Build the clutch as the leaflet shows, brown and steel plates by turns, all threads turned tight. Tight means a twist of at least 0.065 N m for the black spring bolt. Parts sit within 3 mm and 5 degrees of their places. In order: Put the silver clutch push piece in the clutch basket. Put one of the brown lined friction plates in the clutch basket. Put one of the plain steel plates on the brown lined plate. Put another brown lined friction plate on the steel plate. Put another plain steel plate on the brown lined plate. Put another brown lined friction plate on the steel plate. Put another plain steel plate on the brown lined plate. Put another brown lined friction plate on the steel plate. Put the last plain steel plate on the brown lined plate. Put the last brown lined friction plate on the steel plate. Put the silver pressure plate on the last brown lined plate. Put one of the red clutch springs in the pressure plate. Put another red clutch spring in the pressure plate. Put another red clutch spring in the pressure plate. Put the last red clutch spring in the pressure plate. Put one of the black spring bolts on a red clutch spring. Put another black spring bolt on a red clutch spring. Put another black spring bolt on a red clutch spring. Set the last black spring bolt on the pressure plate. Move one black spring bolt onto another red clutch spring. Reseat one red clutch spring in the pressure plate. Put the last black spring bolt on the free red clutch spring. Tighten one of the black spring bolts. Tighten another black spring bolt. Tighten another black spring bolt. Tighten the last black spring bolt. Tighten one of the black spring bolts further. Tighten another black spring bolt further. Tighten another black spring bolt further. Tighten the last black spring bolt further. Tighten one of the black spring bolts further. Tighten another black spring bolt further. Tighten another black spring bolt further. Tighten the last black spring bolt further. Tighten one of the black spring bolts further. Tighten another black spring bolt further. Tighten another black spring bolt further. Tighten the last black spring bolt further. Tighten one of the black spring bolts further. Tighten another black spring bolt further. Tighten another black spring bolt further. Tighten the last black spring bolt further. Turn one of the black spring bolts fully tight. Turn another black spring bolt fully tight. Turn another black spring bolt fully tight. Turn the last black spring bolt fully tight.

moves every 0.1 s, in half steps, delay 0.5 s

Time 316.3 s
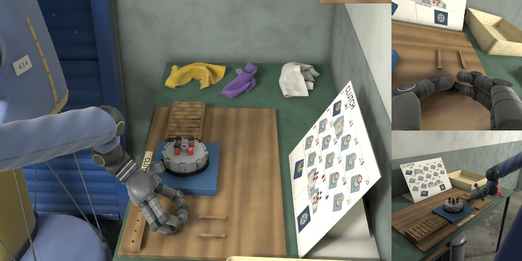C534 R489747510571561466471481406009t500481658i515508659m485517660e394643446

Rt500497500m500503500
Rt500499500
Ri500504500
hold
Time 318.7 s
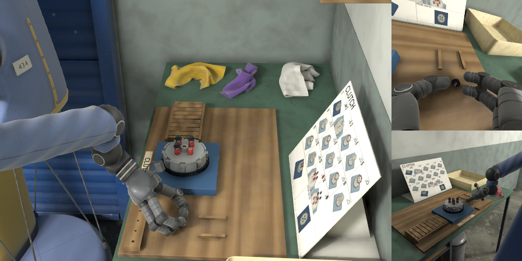C534 R489747510571561466471481406024t500476659i515523660m485522660e394642446

R507496500522502546500e499470506
R506498498522504546500
R506496501522504546500
R506498501524502544500
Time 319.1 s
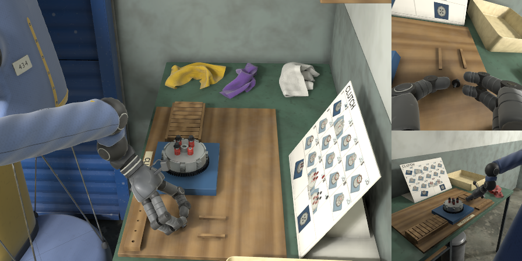C534 R489746510560574471473484405024t500476659i515523660m485522660e392638446

R506498501521502541500
R503498500519502538500
R501500502515502531500
R501500502512502524500e528496515
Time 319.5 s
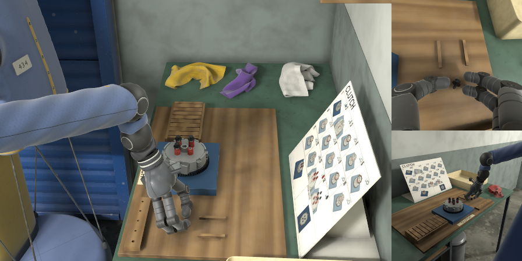C534 R490747510533593483475492403024t500476659i515523660m485522660e394633448

R501498502508500514500
R501496502503500508500
R498498501
hold
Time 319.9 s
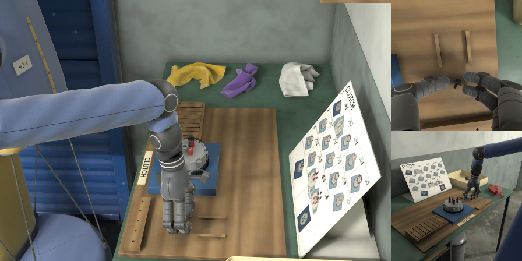C534 R490747510507600497475499403024t500476659i515523660m485522660e400632451

hold
hold
hold
hold
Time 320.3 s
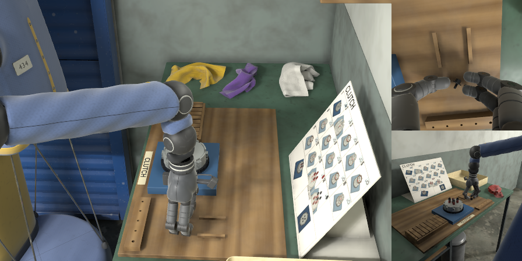C534 R491747510500600501475501403024t500476659i515523660m485522660e403631453

R498496501
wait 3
R500500500500504500500
R499502496500514500500
R499504496500516500500
R497504500
R498504501
R498504501
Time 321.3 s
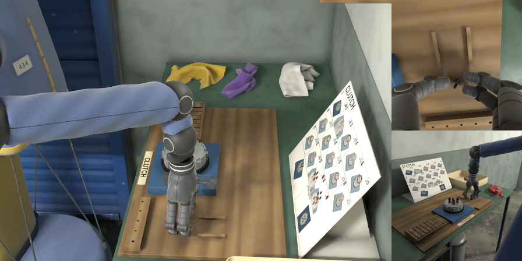C534 R490748509500600501474501403024t500476659i515523660m485522660e403631453

hold
R500500503
hold
hold
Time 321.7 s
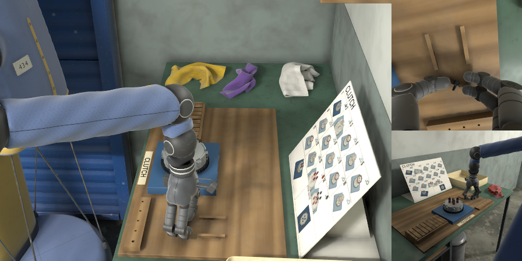C534 R490749509500600501467501406024t500476659i515523660m485522660e403632452

hold
hold
R502498503t500505500i500496500m500495500
Rt500506500i500495500
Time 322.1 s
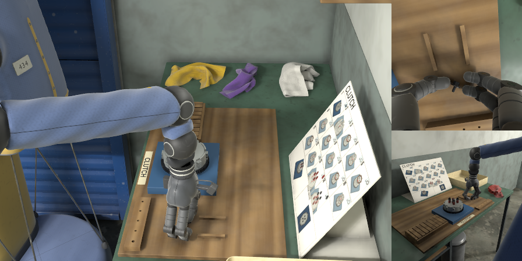C534 R490750509500600501467501406024t500476659i515523660m485522660e403633452

Rm500495500
Rt500504500i500495500m500494500
Ri500495500
Rt500498500i500495500m500500499
Ri500495500
Ri500495500
Ri500495500
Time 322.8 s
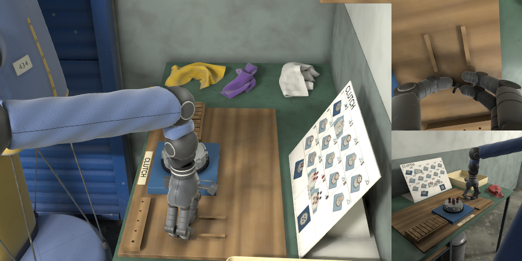C534 R491750509500600501467501406014t500481659i515518660m485518661e404633453

Ri500495500
Rt500503499i500500499m500499500
Rt500504499i500500499m500498500
Rt500506500i500498500m500495500
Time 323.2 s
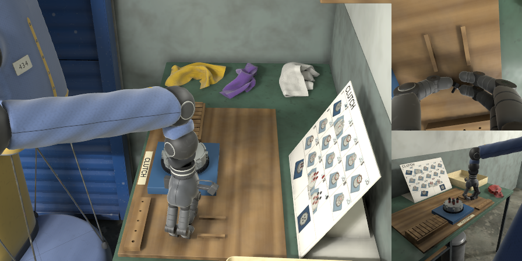C534 R491750509500600501467501406013t500480659i515512660m485517660e404633453

Rt500501500i500500501m500499500
Rt500501499m500499499
Rt500500499
Rt500502499i500498499m500498499
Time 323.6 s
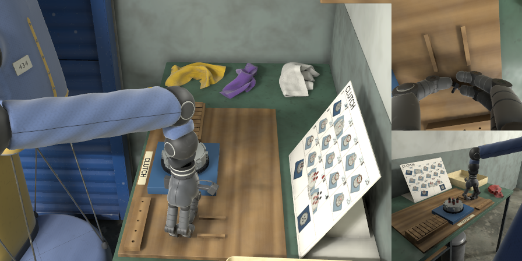C534 R491750509500600501467501406009t500481658i515509659m485517660e404633453

hold
hold
Rt500502500m500497499
hold
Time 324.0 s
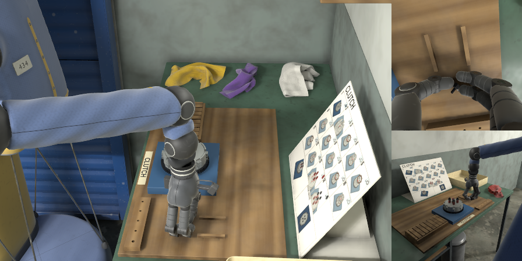C534 R491750509500600501467501406007t500483658i515508660m485516660e404633453

hold
Rt500501499m500499499
Rt500500499m500500499
Rt500498500i500502500m500502500
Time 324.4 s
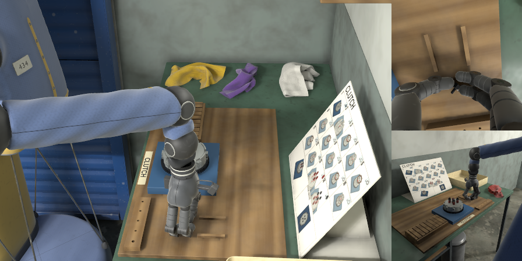C534 R491750509500600501467501406005t500483658i515506659m485516660e404633453

Rt500497500i500503500m500503500
Rt500496500i500505500m500504500
Rt500495500i500510500m500505500
Rt500497500i500511501m500502500
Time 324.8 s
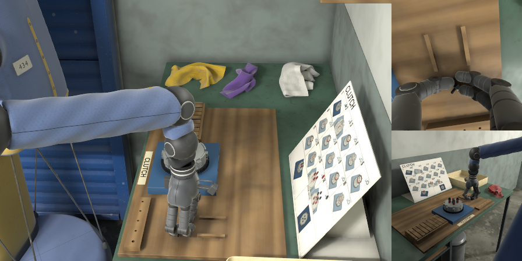C534 R491750509500600501467501406005t500484658i515506659m485516660e404633453

Ri500509501
hold
hold
hold
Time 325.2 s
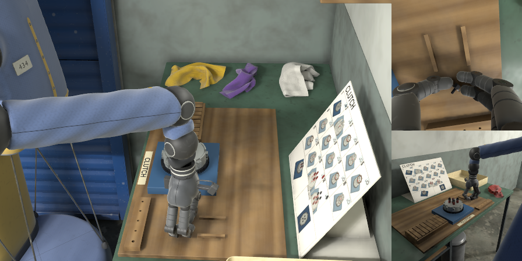C534 R491750509500600501467501406014t500479658i515511659m485520660e404633453

hold
hold
hold
R494496502498520501500e501494502
R491496501498538501500e498478504
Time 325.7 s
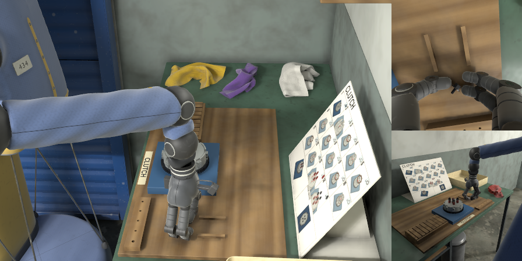C534 R491750509500600501467501406020t500478658i515520660m485521660e404633453

R491496504500542500500e498482504
R491498504500538500500e497498500
R494498502500524500500e498506497
hold
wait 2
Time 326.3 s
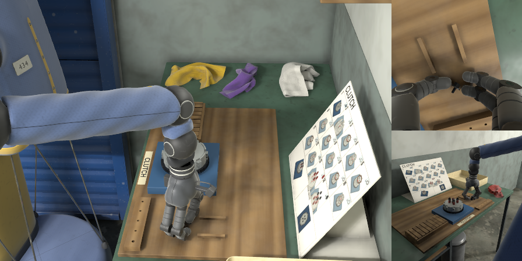C534 R490750509500600500448500414020t500478658i515520660m485521660e403629453

hold
hold
R497498502t500506500i500496500m500496500
Rt500507500i500495500m500495500
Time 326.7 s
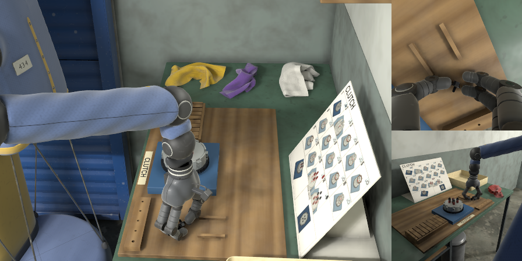C534 R489750509500600500440500420020t500478658i515520660m485521660e403629453

Ri500495500
Rt500499500i500495500m500501500
R500498503i500495500
Ri500495500
Ri500495500
Ri500495500
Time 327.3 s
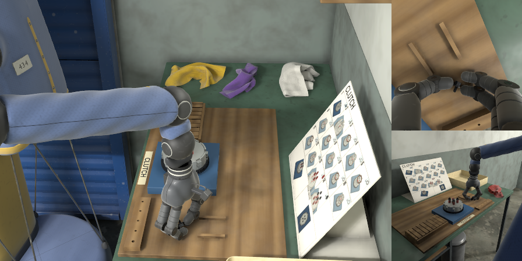C534 R489750509500600500440500420012t500483659i515516660m485518660e403630453

Rt500502500i500500499m500499500
Rt500503499i500500499m500498499
Rm500497499
hold
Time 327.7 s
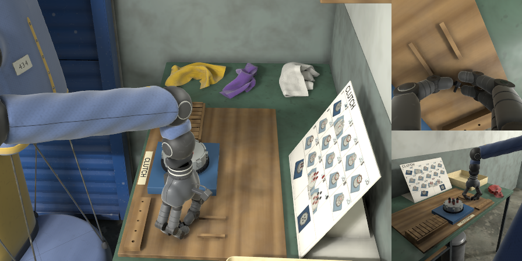C534 R489750509500600500440500420012t500481658i515511660m485519660e403630453

hold
hold
R498492501
R500486503499500498500
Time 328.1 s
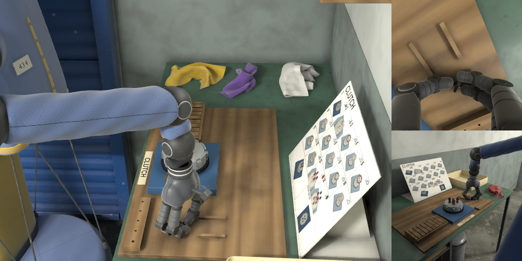C534 R489750509500600500440500420009t500482658i515509659m485519660e403630453

R501482504494494492500
R500480507489488484500
R503482508484482474500
R506484513480478468500
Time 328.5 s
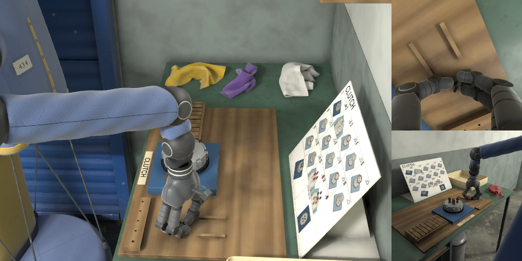C534 R489750509500600500440500420009t500483658i515509659m485519660e403629453

R510488518476474463500
R512490521473472458500e480508489
R513492522474472455500e478514486
R513494522474470455500
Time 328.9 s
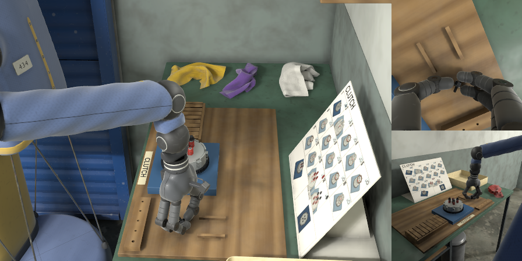C534 R490747509511599494446501416009t500483658i515509659m485519660e400628452

R513496522474470455500
R512500521473470458500
R510502518475474461500
R506500515479476463500e433576459
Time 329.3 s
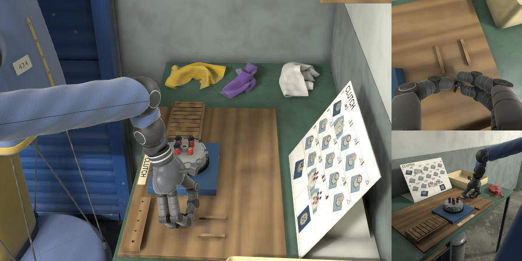C534 R493745513540590482463497407009t500483658i515509659m485519660e396628450

R504502512483478468500
R501500509487482475500
R500502507488488479500
R500502507491490484500
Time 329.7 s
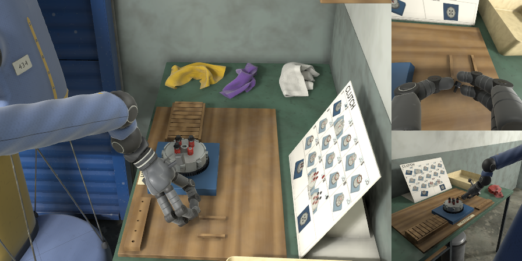C534 R497745516567571478481488403009t500483658i515509659m485519660e392637446

R501502504495492489500
hold
hold
R500498503
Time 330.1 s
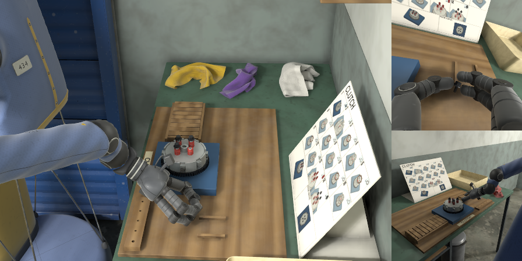C534 R498745518581555480490479403009t500483658i515509659m485519660e380651440

hold
hold
hold
R502498503
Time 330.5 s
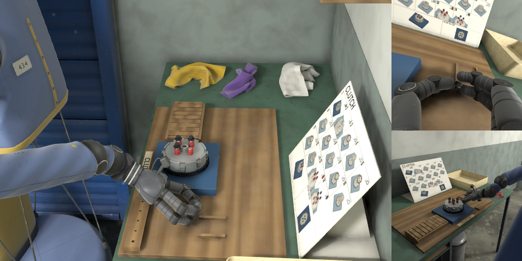C534 R499745518584550481492477403009t500483658i515509659m485519660e374656438

R503500505
R502502506
R501502504
hold
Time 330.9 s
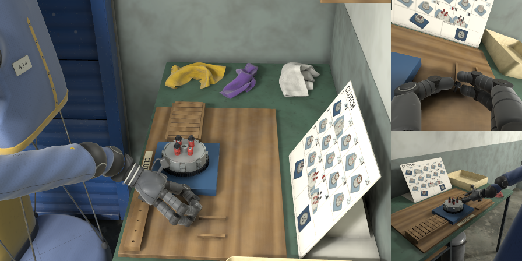C534 R499746518584550482492478403009t500483658i515509659m485519660e373657438

R498500501
R498500501
R500500503
R500496503
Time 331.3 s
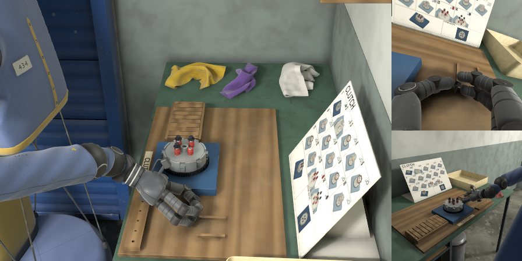C534 R499747519584550482492478403009t500483658i515509659m485519660e374657438

hold
hold
hold
hold
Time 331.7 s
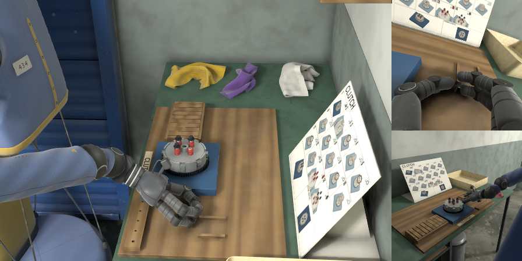C534 R499747519585550482492478403009t500483658i515509659m485519660e374658438

hold
R500498503t500501500
hold
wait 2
R500498503m500499500
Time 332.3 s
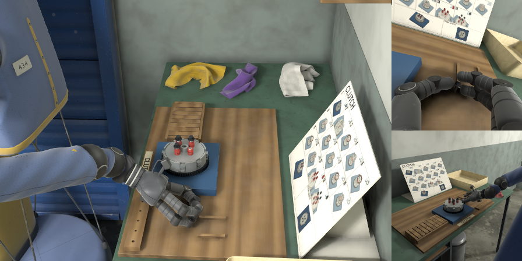C534 R499747519584550482492478403009t500483658i515509659m485519660e374658438

Rt500499500i500501500m500501500
Rt500498500i500503500m500502500
Rt500496500i500504500m500504500
Rt500496500i500504500m500505500
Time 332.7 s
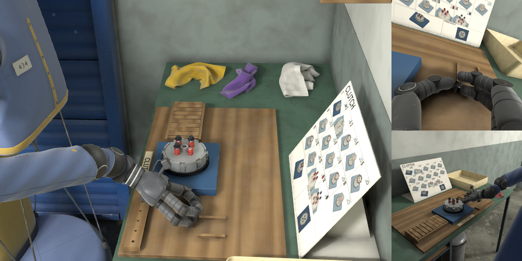C534 R499747519584550482492478403009t500482658i515509659m485519660e374658438

Ri500503500
Rm500503501
Rm500502501
Rt500499500m500501500
hold
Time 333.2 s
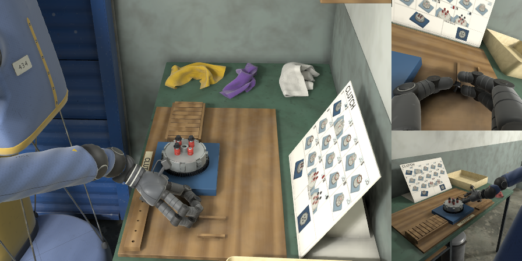C534 R499747519584550482492478403014t500480658i515512659m485521659e374658438

Rm500499500
Rt500499500m500497500
Rm500496500
hold
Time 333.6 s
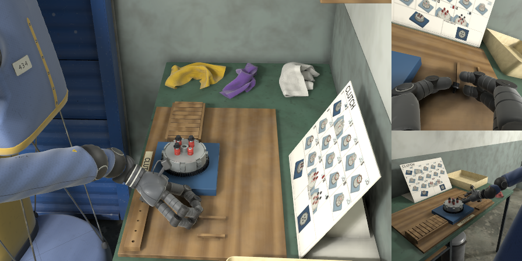C534 R499747519584550482492478403018t500478658i515514659m485524660e374658438

Rm500497500
Rm500497500
hold
R500494503
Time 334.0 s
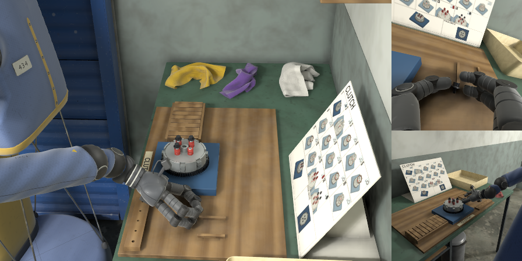C534 R499747519584550482492478403018t500478658i515514659m485523660e374658438

R500492503
R501488504501500504500
R501484504501498509500m500501500
R502482506501496519500
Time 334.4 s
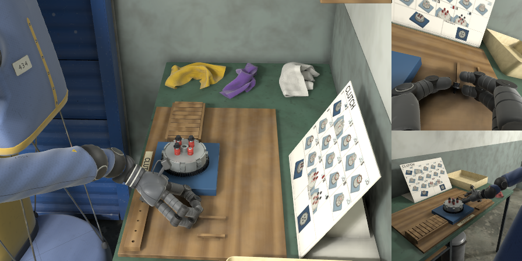C534 R499747519585550482492478403017t500478658i515514659m485521660e374658438

R501486502502496528500t500501500i500505500m500501500
R503488500502494538500t500494500i500512500m500507500
R504490499503494547500i500512501
R503492500503492554500m500506500e560416536
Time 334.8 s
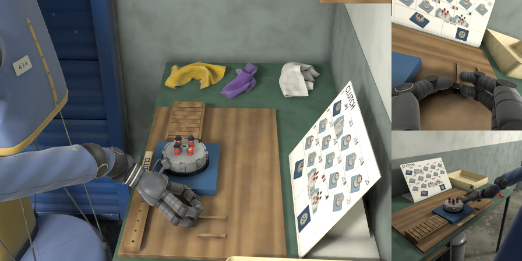C534 R500746519584552483493478403017t500477658i515514659m485519660e375655438

R503496500505492560500e566424542
R503496500504490561500
R504498502504490561500
R502498503504492555500
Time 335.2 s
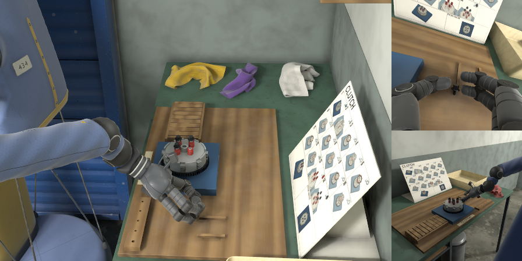C534 R500745519572568488502480402024t500475658i515521659m485523660e384642442

R502498503504492551500
R501498504504492544500
R501498504502494535500e561482543
R500498503502496523500
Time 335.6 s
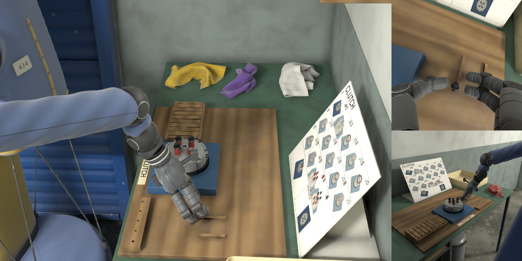C534 R499745519541591494516487402033t500471658i515527660m485527660e397629450

R500496503500498514500
hold
hold
hold
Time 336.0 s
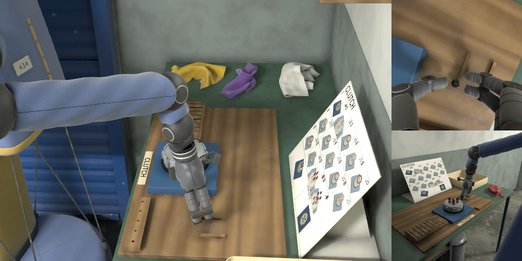C534 R499746519509600499524497403033t500471658i515527660m485527660e411624459

R500498503499496491500t500507500i500495500m500495500
R501500502498494480500
R498502501498492472500i500495500m500495500
R498502501498490470500i500496500m500496500
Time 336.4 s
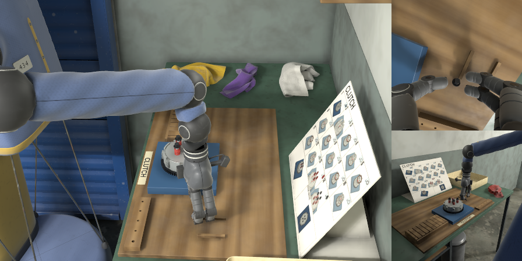C534 R499746519500600500525500403033t500471658i515527660m485527660e414623462

R500504503499492471500t500498500i500499500m500499500
R500504503500494476500t500499499i500498499m500499499
R498504501499496484500t500498500i500499500m500499500
R498502501t500501500i500498500m500498500
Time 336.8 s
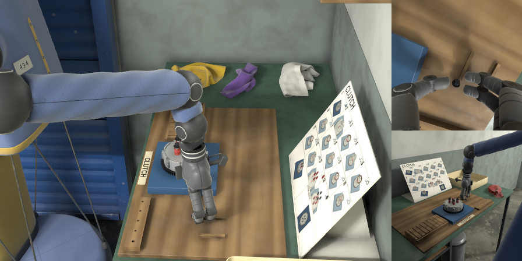C534 R499746519509600499528496404023t500477658i515523660m485523660e409624458

R500500503500500497500t500502501i500499501m500499501
R500498503t500502500i500499500m500499500
Rt500502500i500501500
Rt500501500
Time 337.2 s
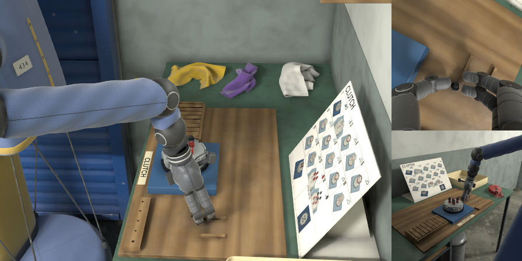C534 R500748519528596499532489406021t500477658i515520660m485521660e401628452

hold
R498500501
R498502501
hold
